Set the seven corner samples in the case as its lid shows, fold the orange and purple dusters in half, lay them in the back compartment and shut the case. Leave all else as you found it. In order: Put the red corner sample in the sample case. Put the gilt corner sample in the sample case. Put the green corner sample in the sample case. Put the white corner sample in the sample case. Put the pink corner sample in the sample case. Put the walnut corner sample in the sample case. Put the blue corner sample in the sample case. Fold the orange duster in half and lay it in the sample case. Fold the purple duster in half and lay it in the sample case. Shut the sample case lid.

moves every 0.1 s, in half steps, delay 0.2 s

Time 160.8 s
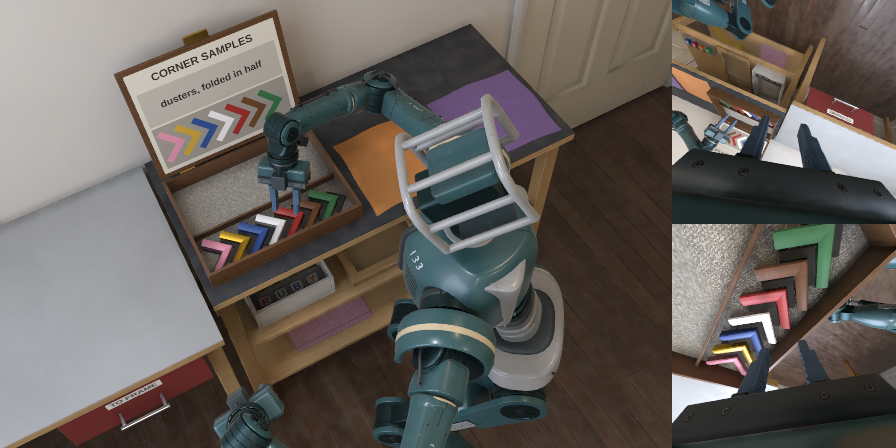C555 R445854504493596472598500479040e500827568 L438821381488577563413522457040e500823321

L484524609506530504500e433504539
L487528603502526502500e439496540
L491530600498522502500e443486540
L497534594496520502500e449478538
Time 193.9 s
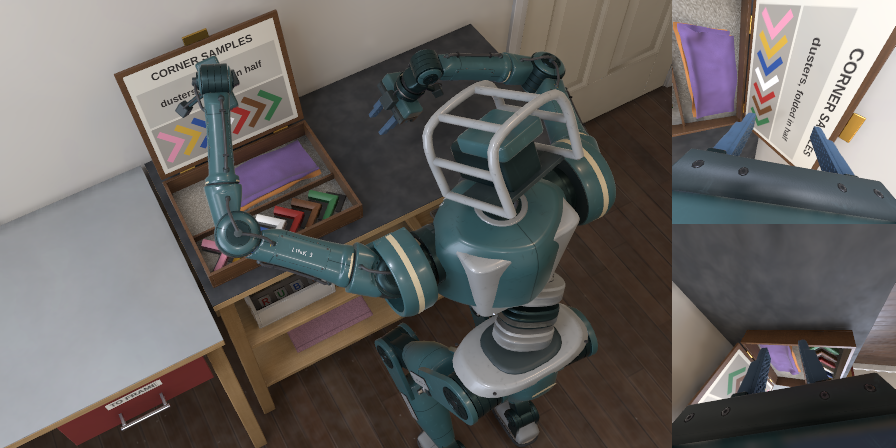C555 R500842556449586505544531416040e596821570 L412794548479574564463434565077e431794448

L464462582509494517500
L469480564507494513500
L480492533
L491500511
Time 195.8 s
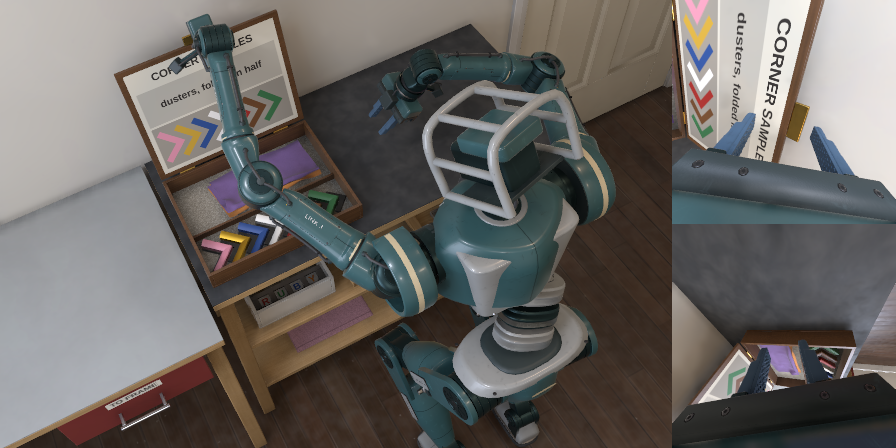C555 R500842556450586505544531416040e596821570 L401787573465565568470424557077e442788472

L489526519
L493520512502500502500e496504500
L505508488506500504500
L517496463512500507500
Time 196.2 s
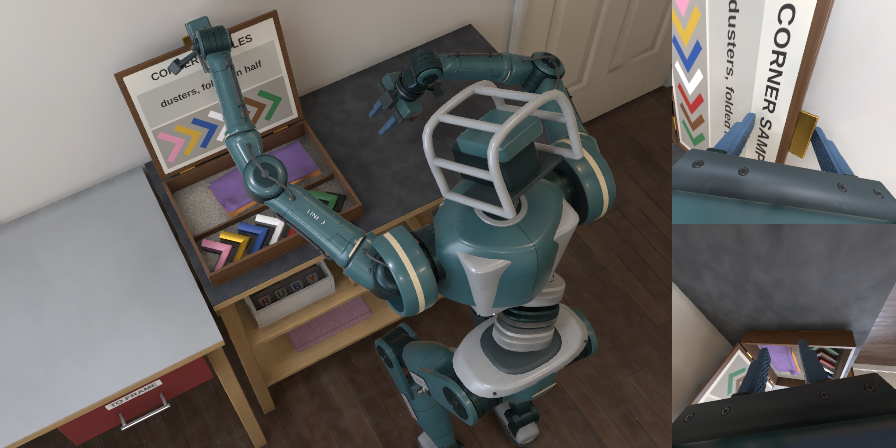C555 R500842556450586505544531416040e596821570 L399792577465565568470424557077e444790478

L528490440517500509500
L535492428519500509500
L540498419523500512500
L545504409525500512500
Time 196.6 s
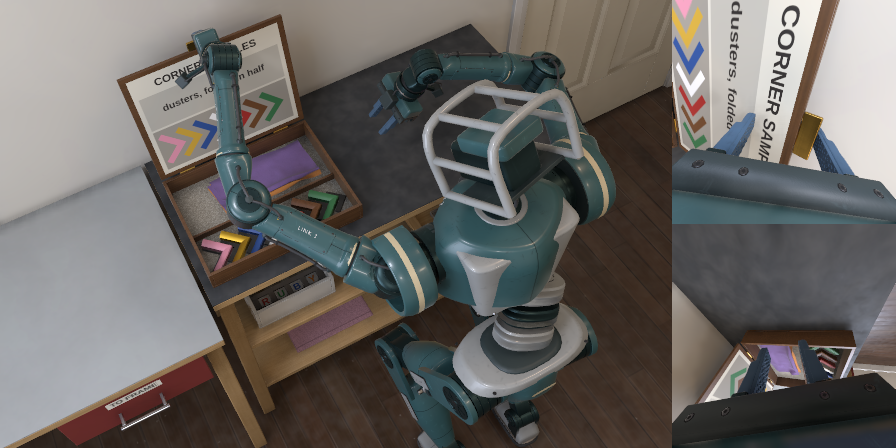C555 R500842556450586505544531416040e596821570 L403792569461555573475417549077e436792464

R500500500 L549514401525504512500e477542376
L549522403523508510500
L549532405522514506500
L549538407520520501500
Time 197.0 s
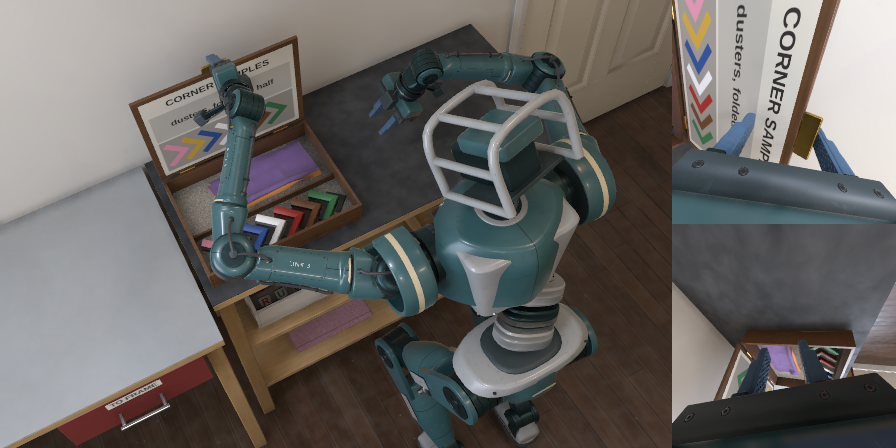C555 R500842556450586505544531416040e596821570 L412792553458539582482408535077e429800440

R500500500 L549546409516524499500
L548550411510528499500
L548554413502532494500
L548552415495532488500
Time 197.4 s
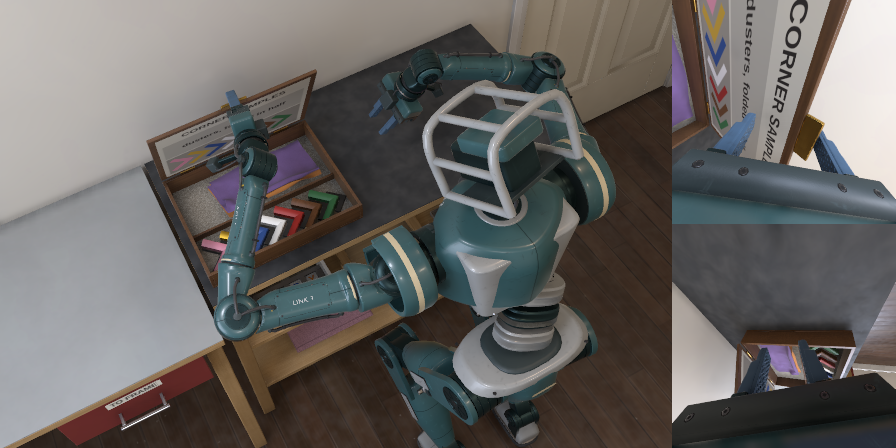C555 R500842556450586505545531416040e596821570 L423799533468525591488403522077e430813414

L544550423489532483500e547544425
L539548433483532481500e538536449
L532548444479530478500e526528468
L527556454478526476500
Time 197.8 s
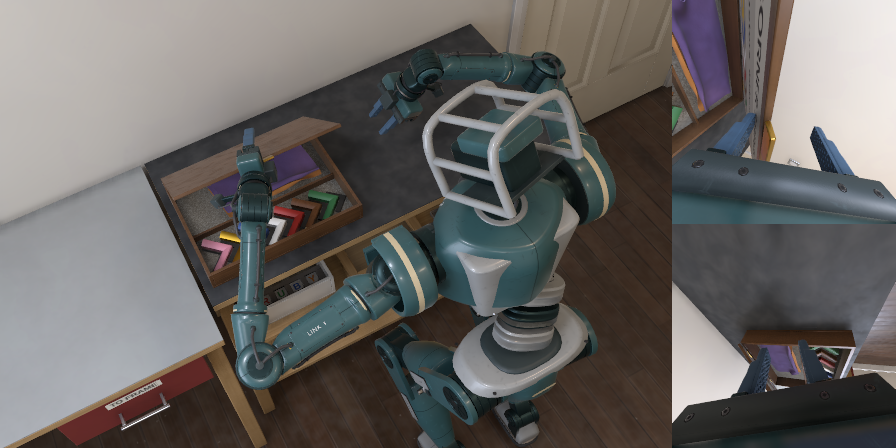C555 R500842556450586505544531416040e596821570 L433810516490528596486405526077e440823394

L525572456480524476500
L523592454480522476500
L519604453479516478500
L517610459477512480500
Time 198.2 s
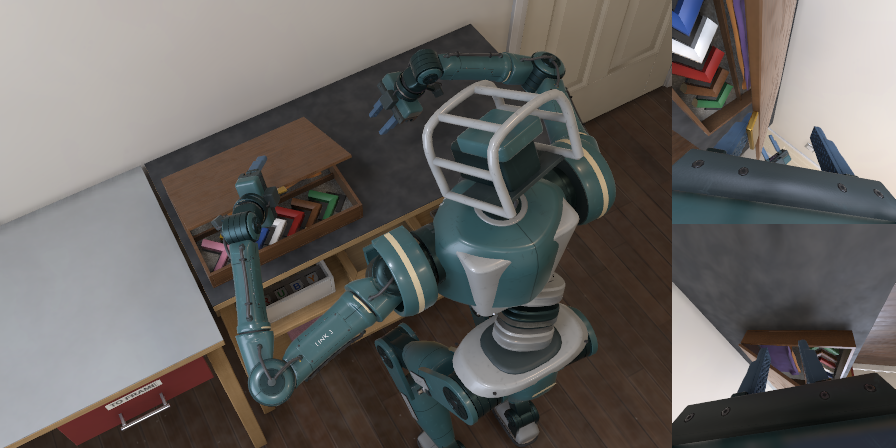C555 R500842556450586505544531416040e596821570 L440825504517542589476414544077e446828388

L514606469479510482500e517506483
L508598476481508485500e506506496
L503582486483504487500
L501566492487502491500
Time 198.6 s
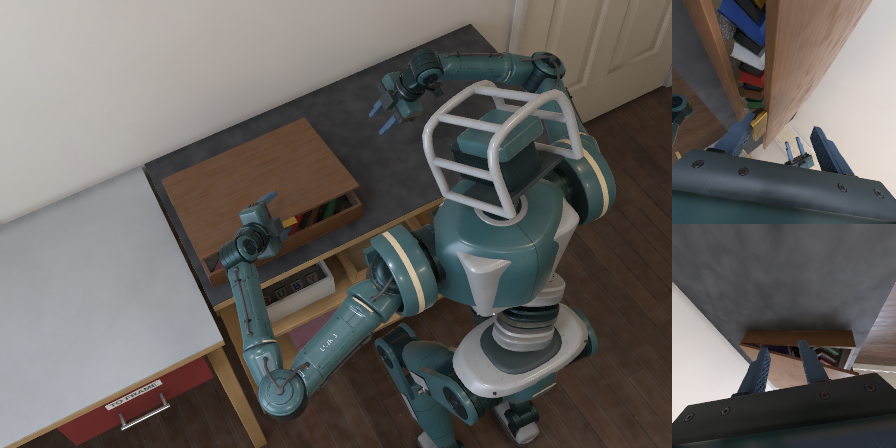C555 R500842556450586505544531416040e596821570 L444847496530550581469425558077e451831382

L503550492490502493500
L505538488494502496500
L498512476
L485484459498500500500
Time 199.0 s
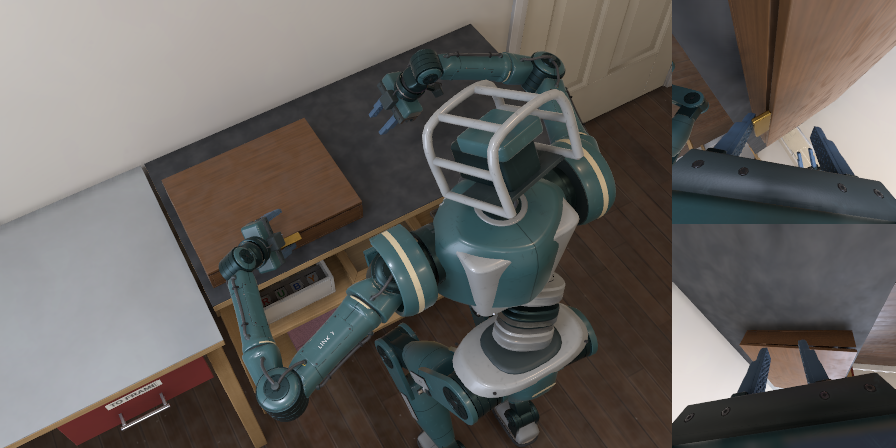C555 R500842556450586505544531416040e596821570 L444860494536554576466432565077e451830383

L470454450
L462432449
L463428459
L470438474
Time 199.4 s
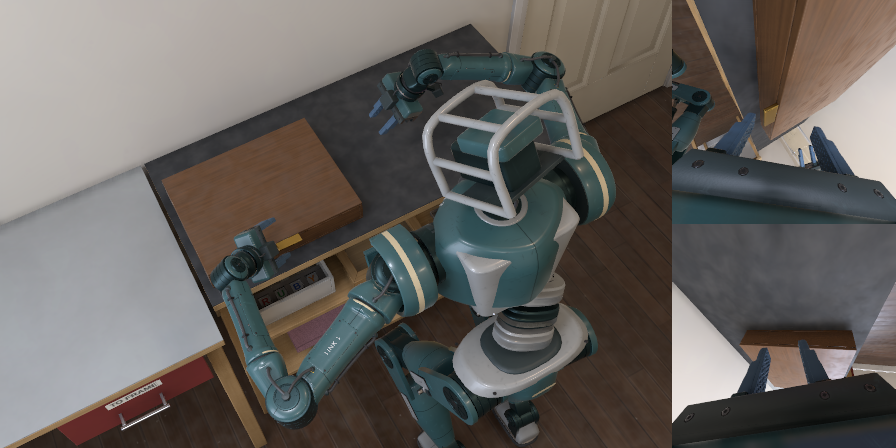C555 R500842556450586505544531416040e596821570 L441857487536555575465433565077e455832379

L481458489
L492482497
L498496500
hold
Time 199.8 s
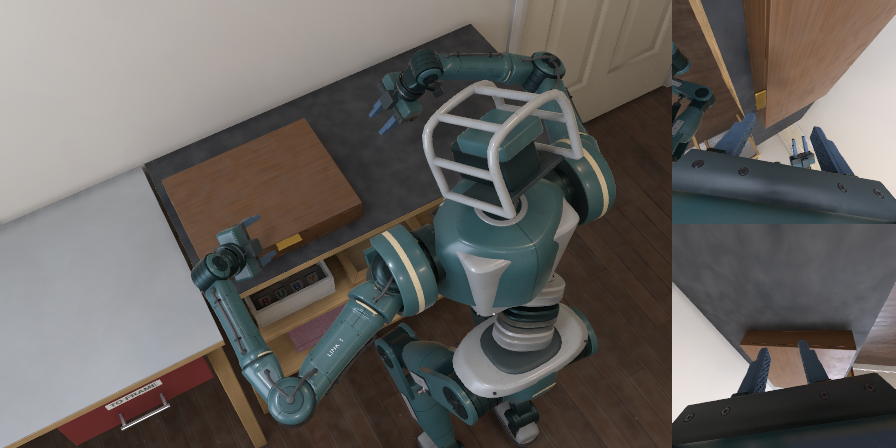C555 R500842556450586505544531416040e596821570 L435844481536555575465433566077e455831379

hold
hold
hold
hold
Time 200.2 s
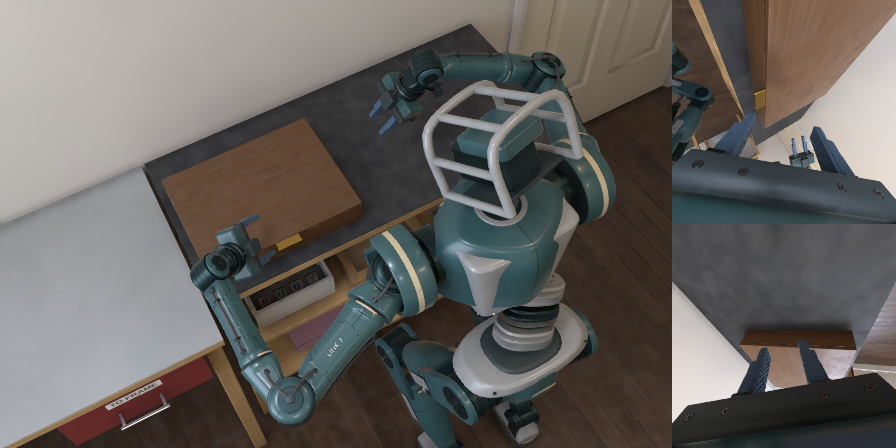C555 R500842556450586505544531416040e596821570 L435844481536555575465433566077e455831379

hold
hold
hold
hold
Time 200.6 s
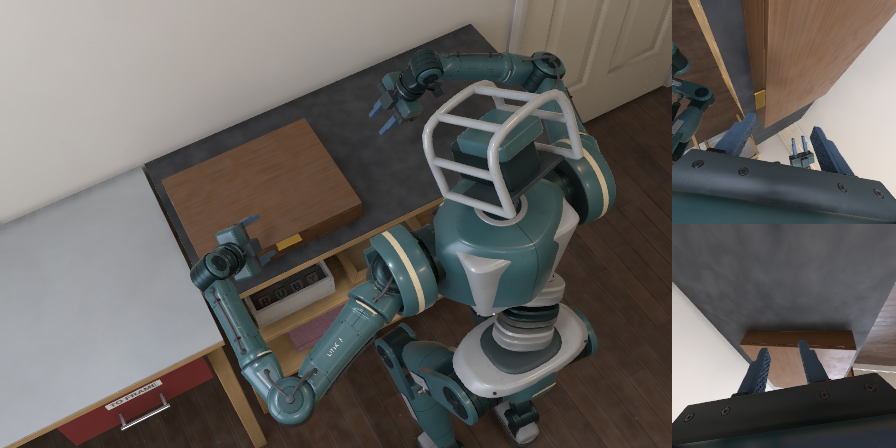C555 R500842556450586505544531416040e596821570 L435844481536555575465433566077e455831379

done
